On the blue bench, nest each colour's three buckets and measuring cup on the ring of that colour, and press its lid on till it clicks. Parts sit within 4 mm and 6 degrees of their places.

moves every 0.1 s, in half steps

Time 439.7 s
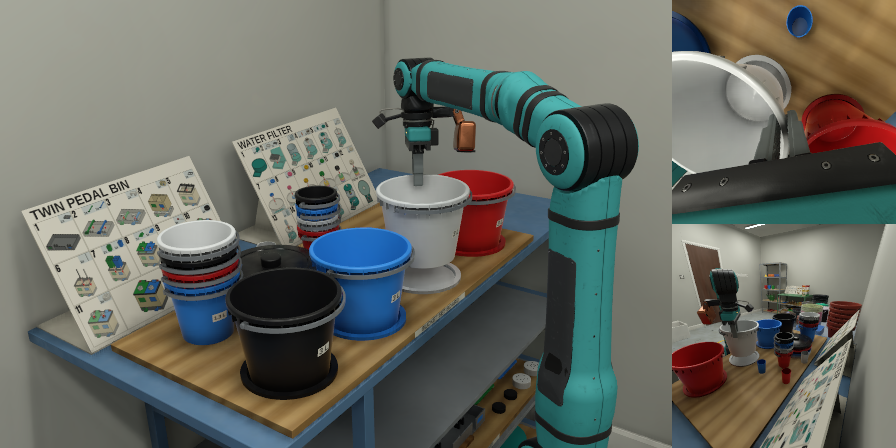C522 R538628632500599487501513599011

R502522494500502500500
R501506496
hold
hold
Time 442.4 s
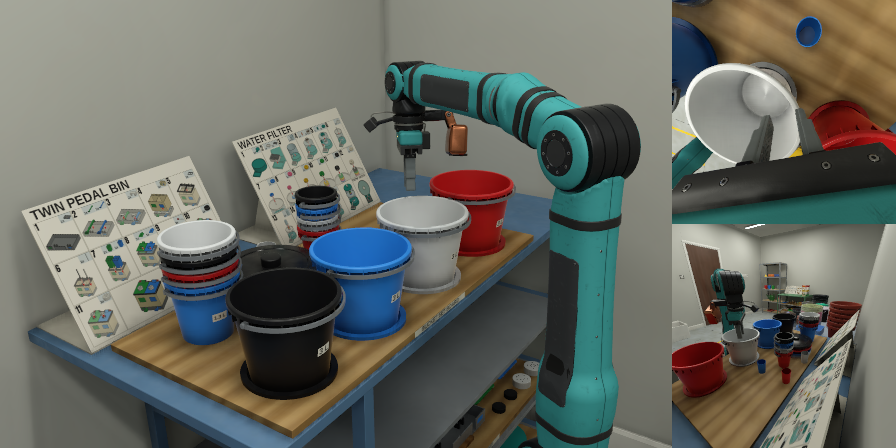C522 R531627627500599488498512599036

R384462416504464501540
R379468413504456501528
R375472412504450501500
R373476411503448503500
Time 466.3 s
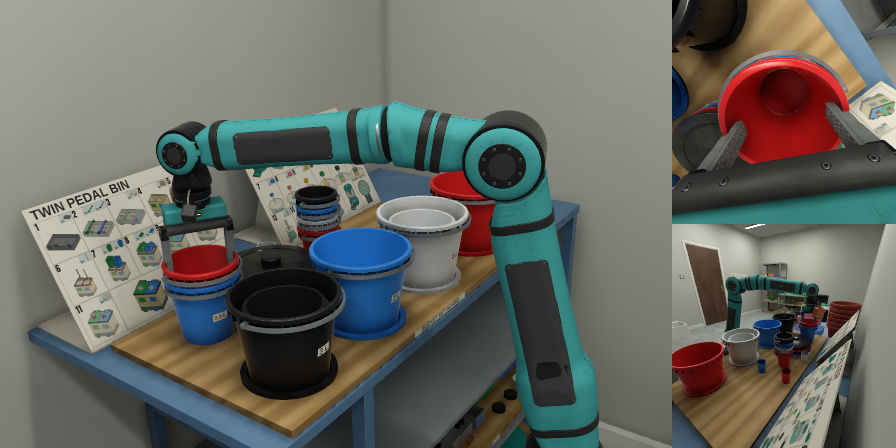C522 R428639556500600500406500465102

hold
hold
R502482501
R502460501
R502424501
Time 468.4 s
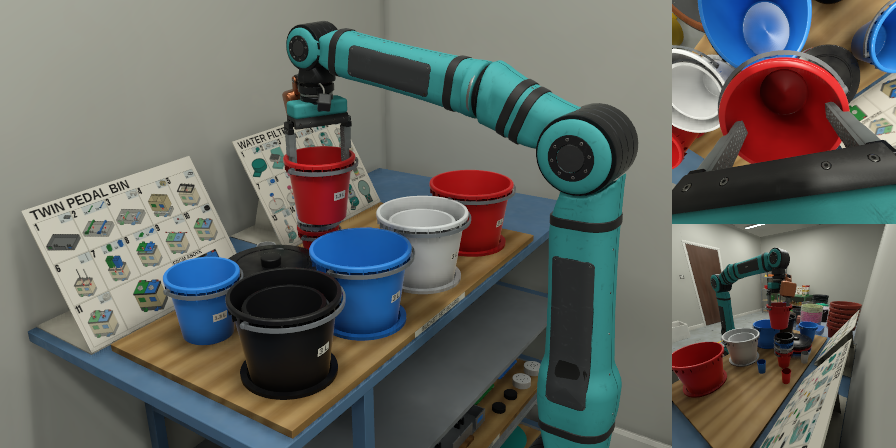C522 R488602596499600499410499457102

R634498587501494498500
R631498588501494498500
R631498588502494499500
R634496587502494499500
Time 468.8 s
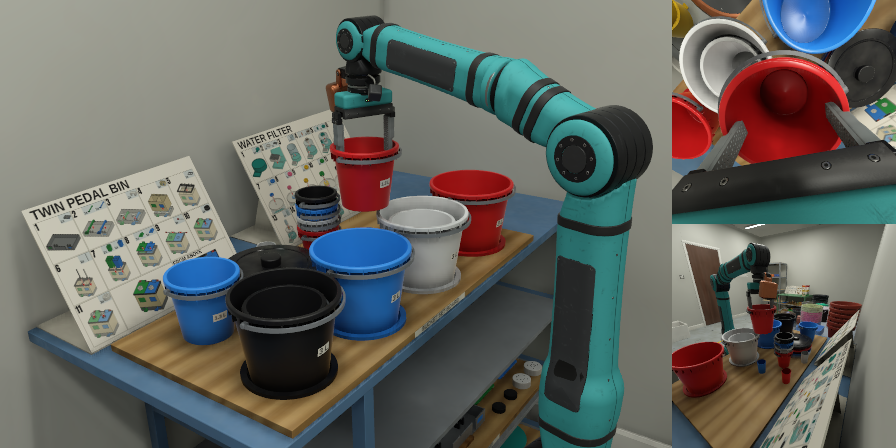C522 R511602612499600499411499454102

R634496587502494499500
R634496587
R634498587502496499500
R634498587501494498500
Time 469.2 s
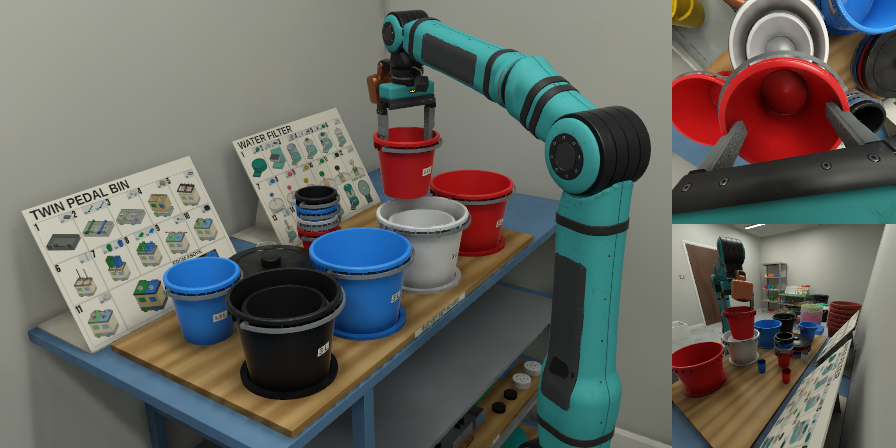C522 R534601628499600499413499451102

R634498587501494498500
R632498586
R629498583502496499500
R616502575
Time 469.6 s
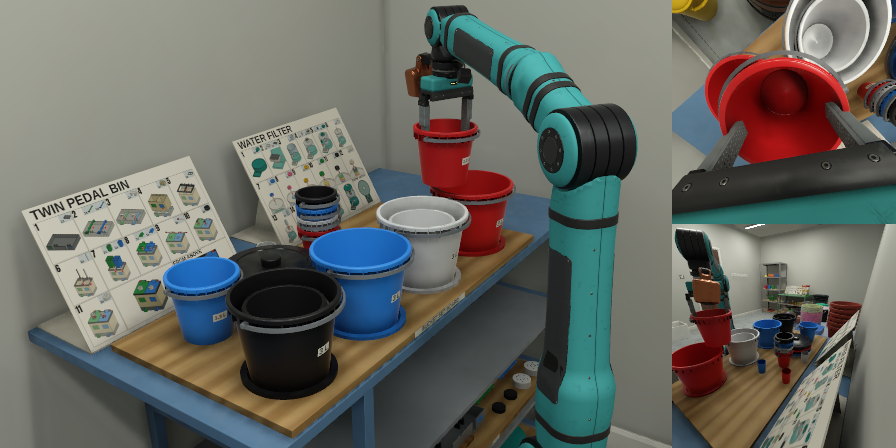C522 R557601643499600499414499449102

R599504562
R571508544
R545508527
R522504512
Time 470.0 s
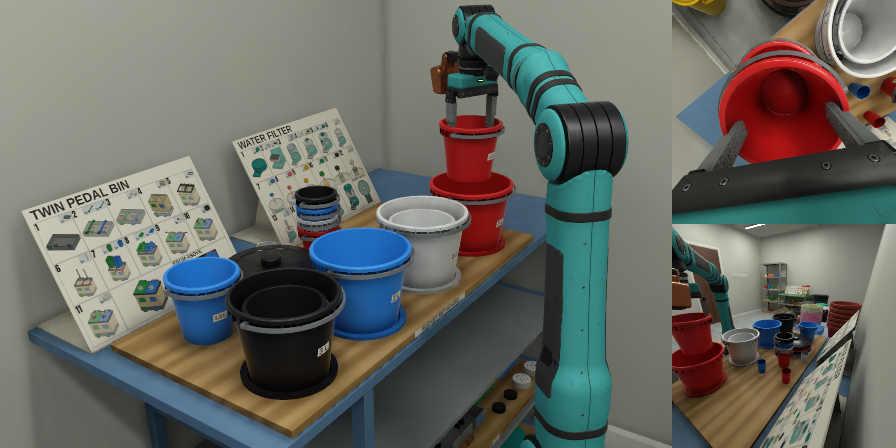C522 R571603653499600500415499448102

hold
hold
hold
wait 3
R497498495
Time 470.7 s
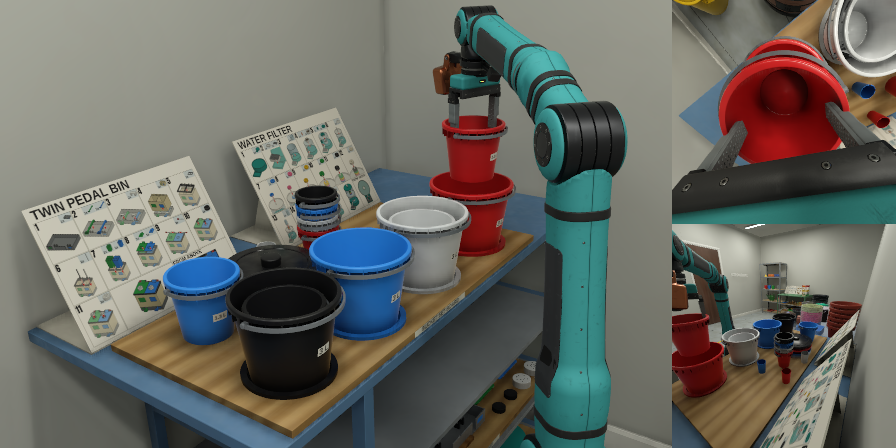C522 R572603654500600500415500448102

hold
hold
hold
R501510496
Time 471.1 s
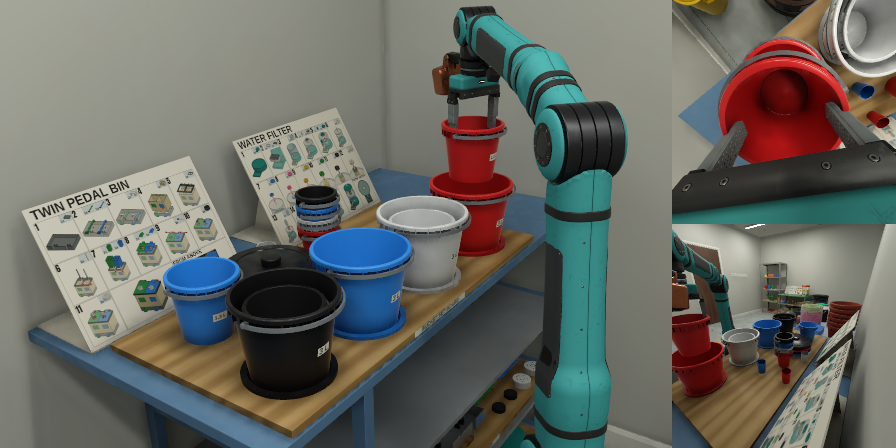C522 R571603654500600500415500448102

R499528496
R499560496
R499588496
R501616498
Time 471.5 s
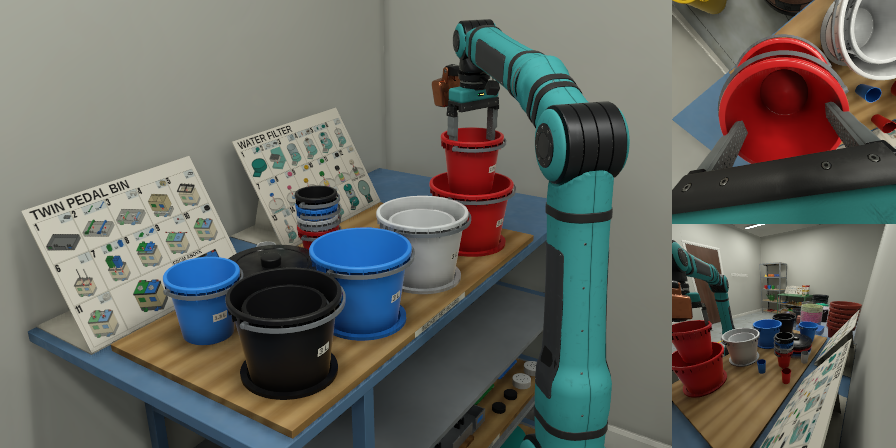C522 R571613653500600500415500448102

R501628496
R501624496
R501608496
R501582496
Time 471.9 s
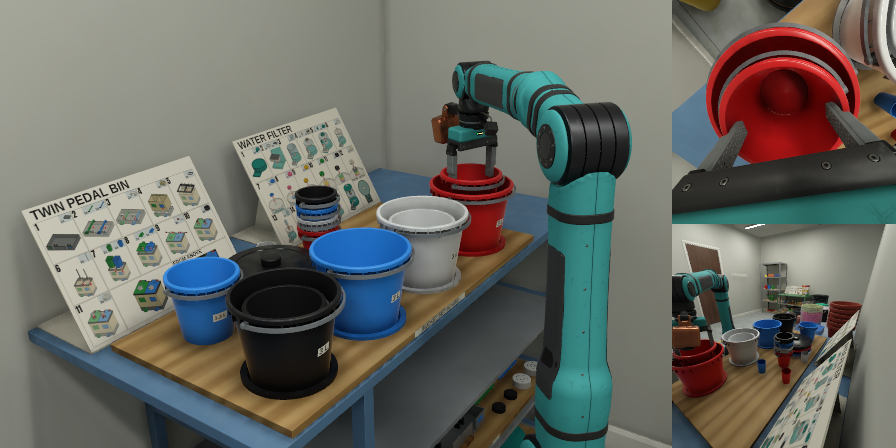C522 R571635653500600500415500448102

R501558496
R501534496
R501520498
hold
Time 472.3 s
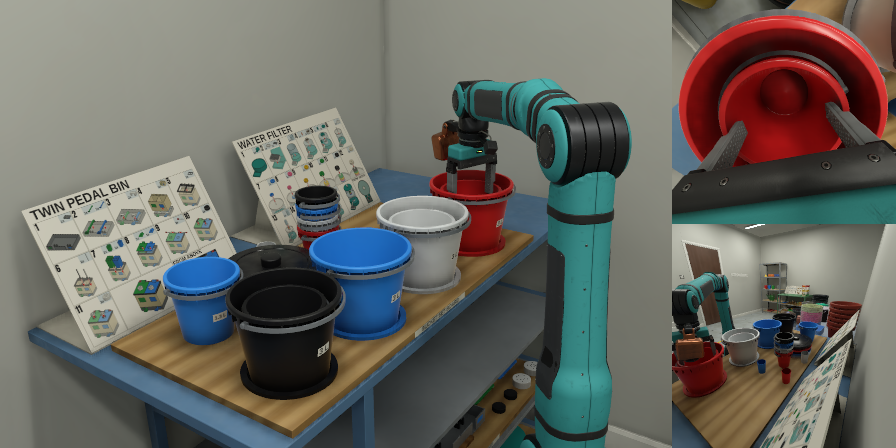C522 R571644653500600500415500448102

hold
hold
R501498498500500500490
R501498498500500500490
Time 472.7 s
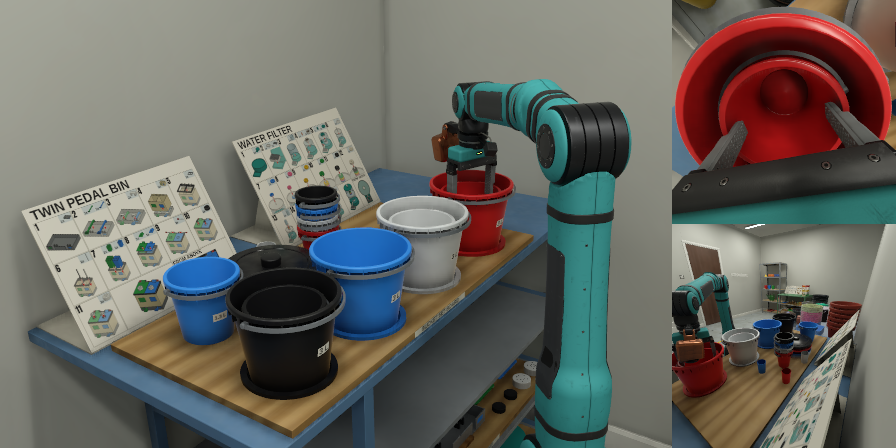C522 R571644653500600500415500448092

R501498498500500500494
hold
hold
hold
R499482496
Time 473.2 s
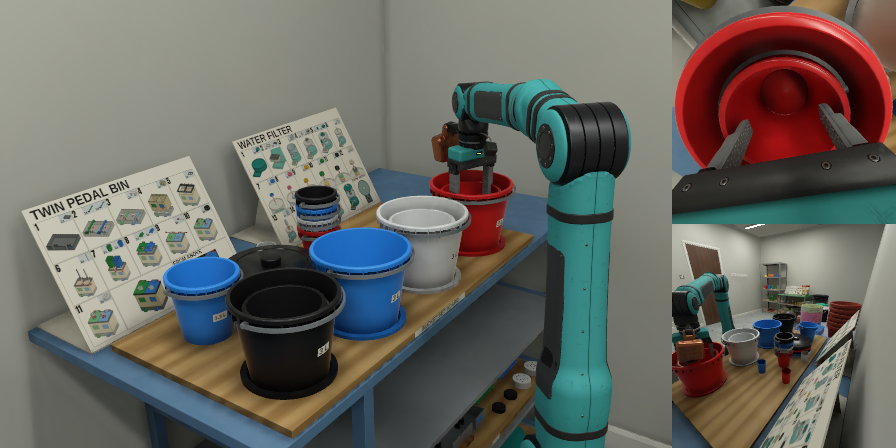C522 R571644654500600500415500448086

R499466496
R499440496
R497426497
R481428493
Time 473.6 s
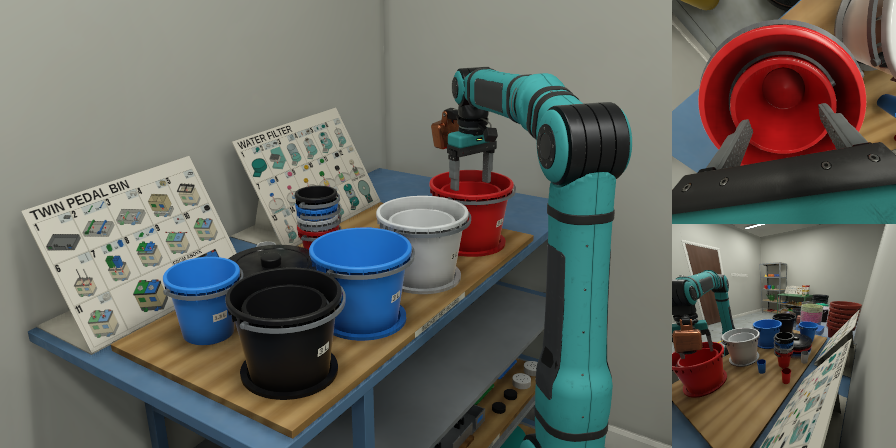C522 R571634653500600500415500448086

R460442487
R423458477502498501500
R392464470503498503460
R369470464507498504460
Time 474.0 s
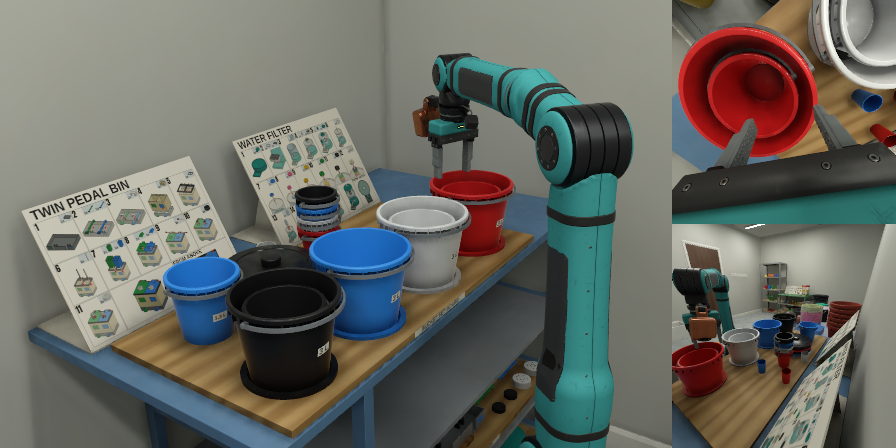C522 R557627649499600501415500447063

R361474462509498505464
R357478461509496507500
R355482460509496507500
R355484462509496507500
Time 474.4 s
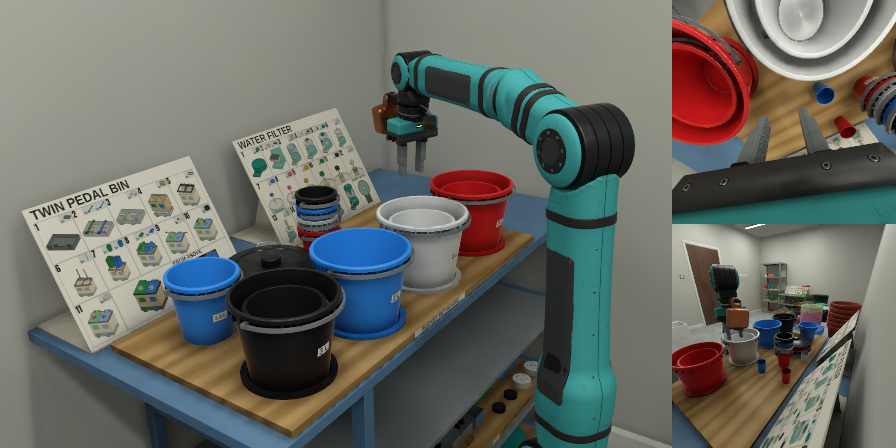C522 R532624643497600507416501446038

R353484462509496507500
R355484460508496508500
R353484460508498508500
R355486460508498508500
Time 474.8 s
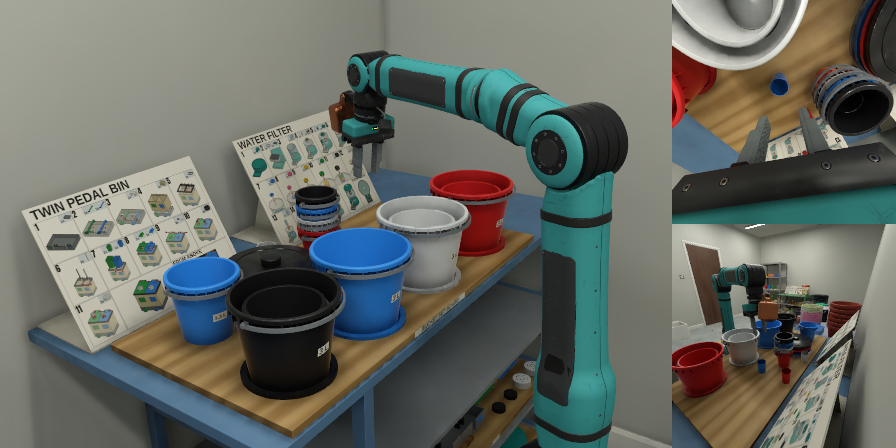C522 R506621636493599511417501444038

R359488461507498506500
R375492466505496505500
R398496472
R429498480
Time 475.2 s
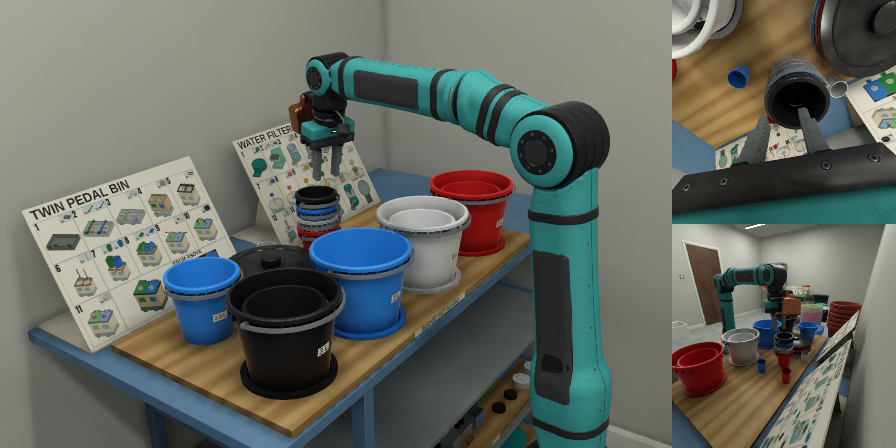C522 R485620630491599514418500443038

R454502487501500502500
R477502492
hold
hold
hold
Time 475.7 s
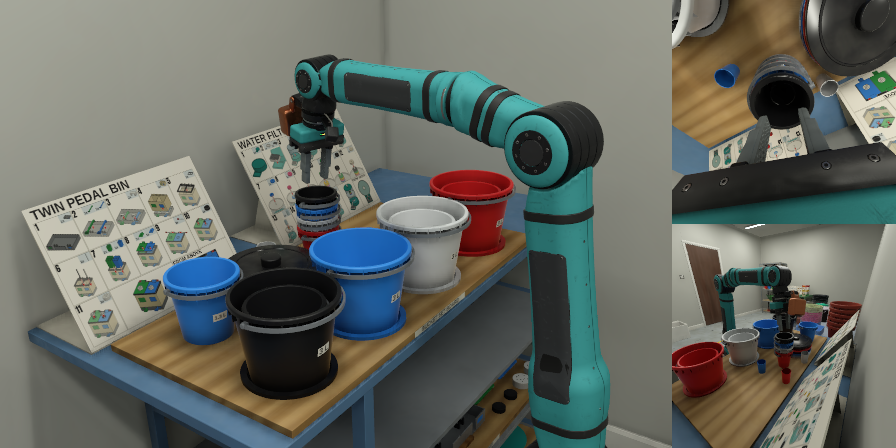C522 R480621629490598515418500443038

hold
hold
hold
R502498499
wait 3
R502510501500502500500
R502526501
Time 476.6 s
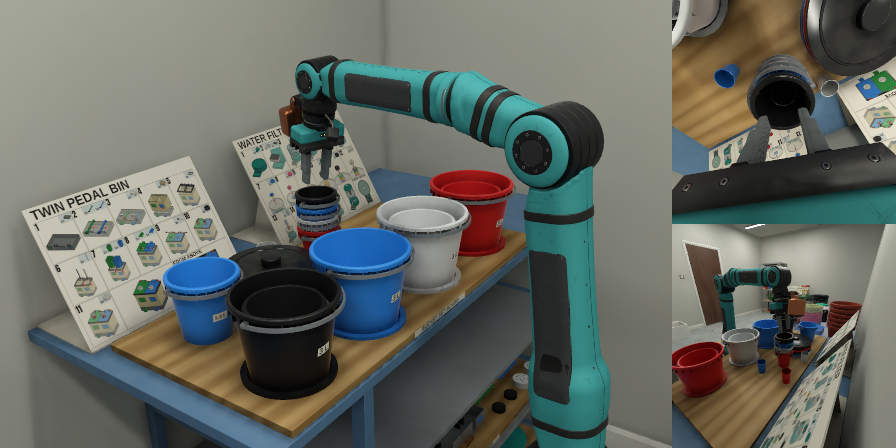C522 R481622629490598515418500443038

R502544501500502500500
R502550499500502500500
R501542496
R501530496
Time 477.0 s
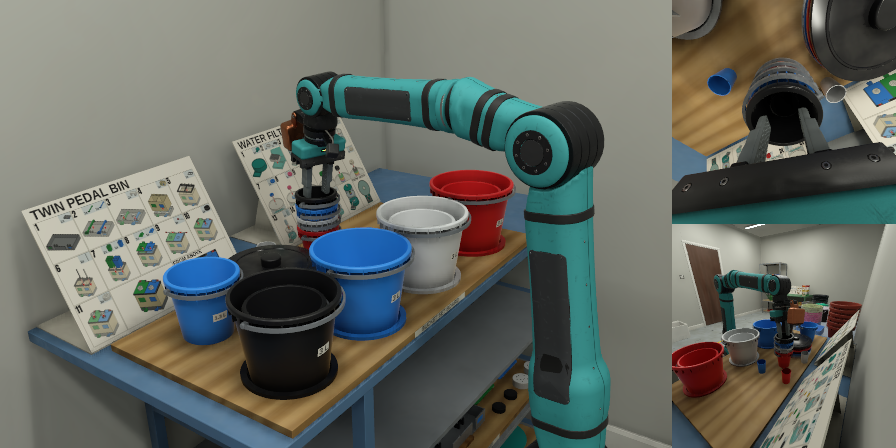C522 R481630629490598515417500444038

hold
R502504499500500500521
R502498499500498500500
hold
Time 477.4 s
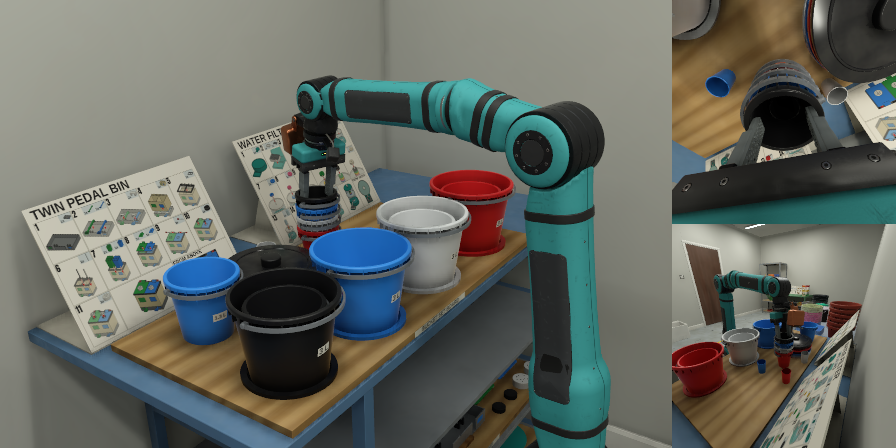C522 R481631629490598514417500444055

hold
hold
R501498498500470500500
R501496498502446501500
R501494498502448501500
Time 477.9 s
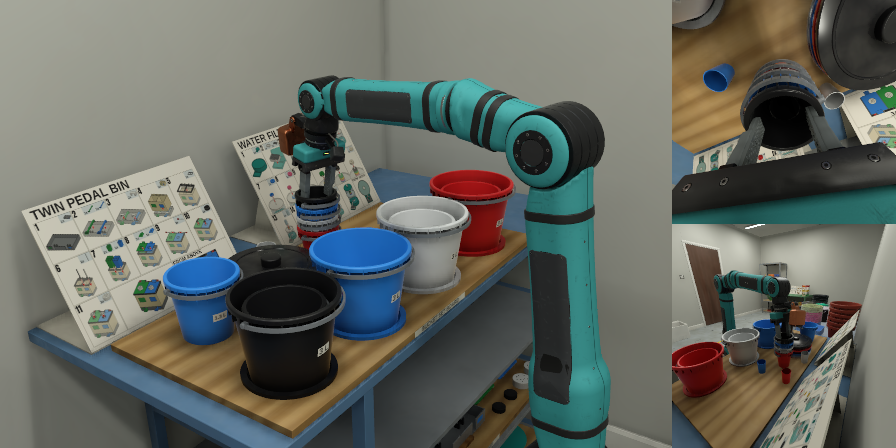C522 R481632629488598513427500432055

R501490498500468500500
R501484498
R501476498
R501460498
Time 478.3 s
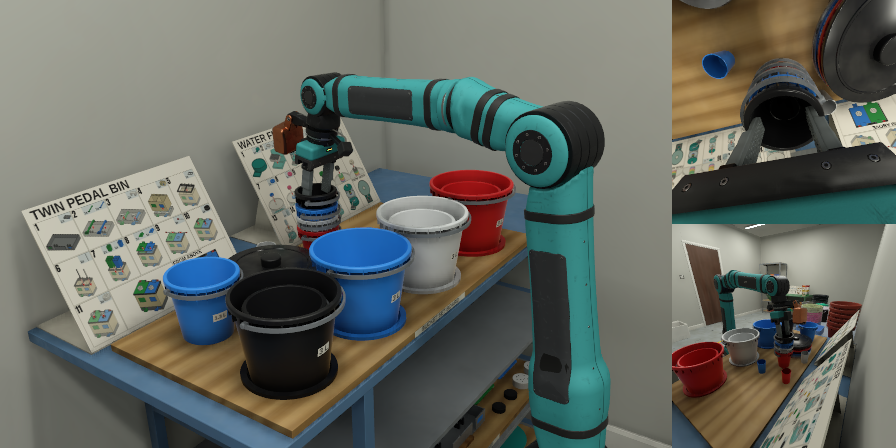C522 R481629629487598511437500422055

R501442498
R501420498
R501406496
R502398494500502500500
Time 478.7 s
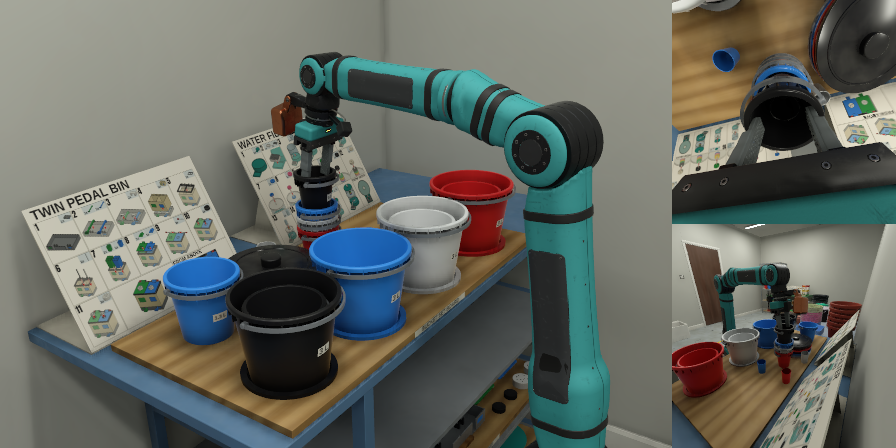C522 R481617629486598511437500422055

R499398487
R499406475500504500500
R497416460500504500500
R496428439500506500500
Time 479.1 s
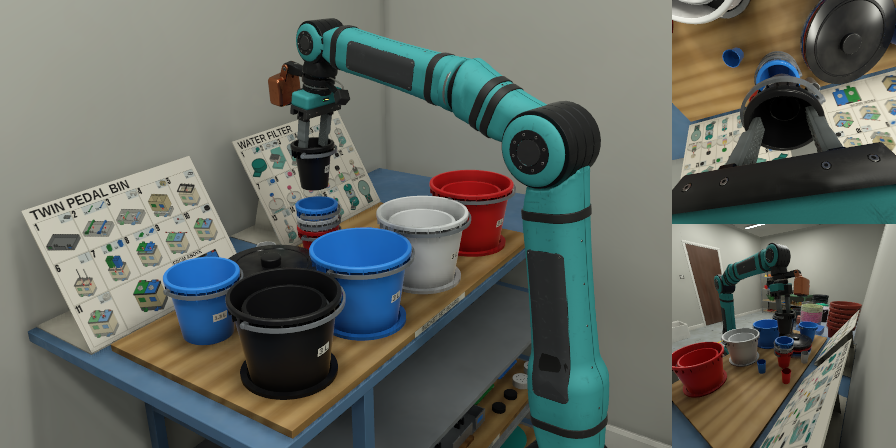C522 R480601626487598512435500424055

R493440421500506500500
R491454406500508500500
R490466400500508500500
R489478395499508502500
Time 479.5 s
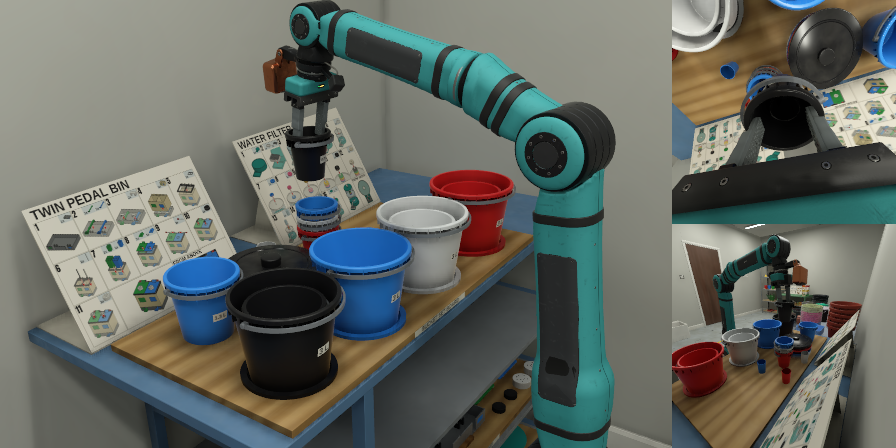C522 R479592611487598512432500427055

R490486394499508502500
R490494392500508500500
R490500392500508500500
R490504394500508500500
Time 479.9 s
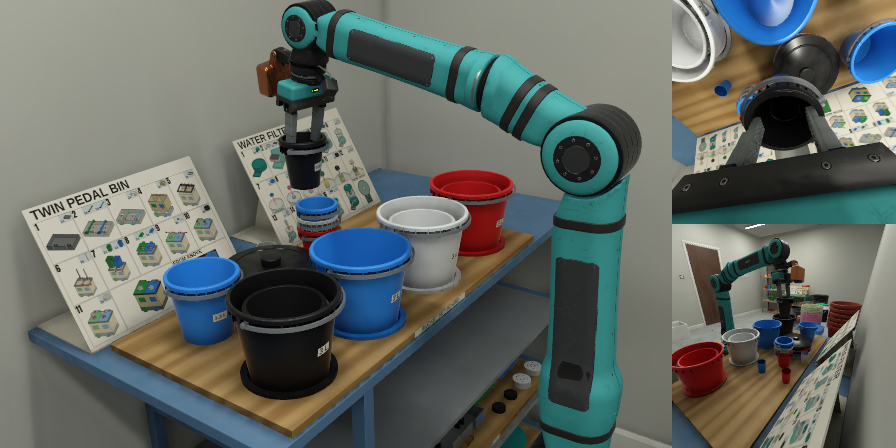C522 R477591592488598513428501430055

R490506394499506502500
R490510394498506499500
R490512394498508499500
R490514394498508499500
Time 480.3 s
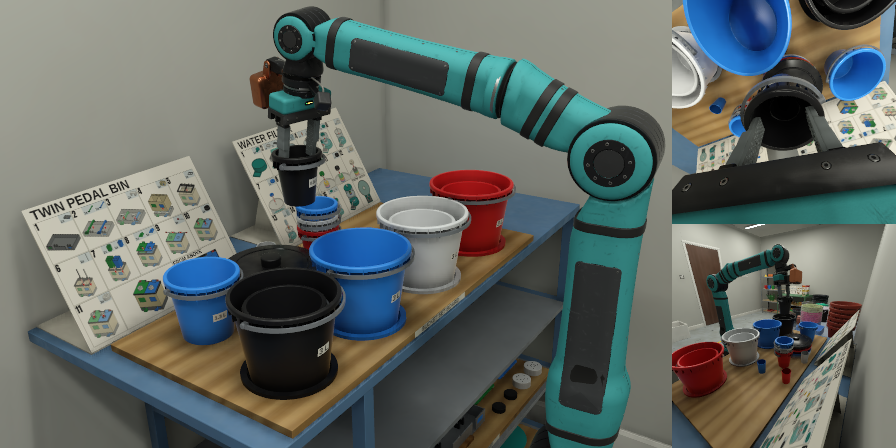C522 R475592576488598514426501433055

R492512394499508502500
R491514396499508502500
R491514396499508502500
R489516395498508499500
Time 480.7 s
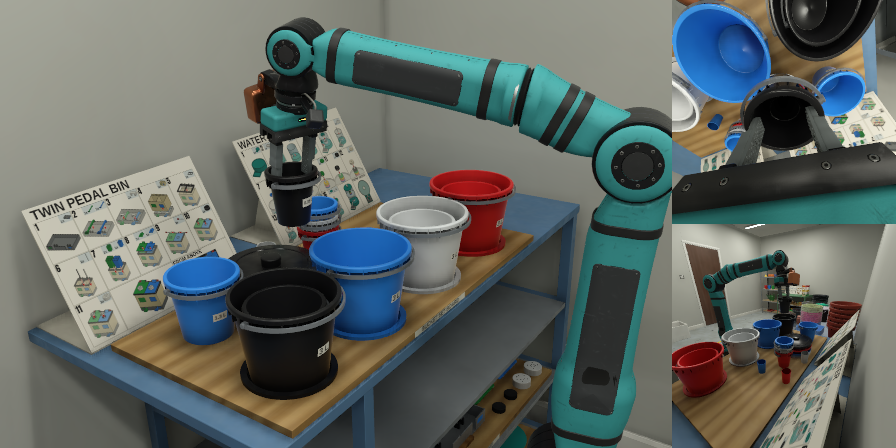C522 R473596555489598515422500438055

R490516394498506499500
R492516394498506499500
R493516396498506501500
R492516402498506501500
